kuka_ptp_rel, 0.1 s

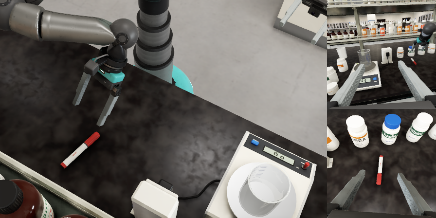R joints 87 55 -94 126 -126 109 123, 396 -279 154, 32 -52 -79, -84 -54 2, 78. L joints 1 32 43 110 110 -85 132, 373 283 269, 60 -79 -7, -79 -61 2, 80. Torso joints 277. Camera 921 -250 1054, -47 15 -87, 27 96 2

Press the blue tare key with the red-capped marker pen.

END
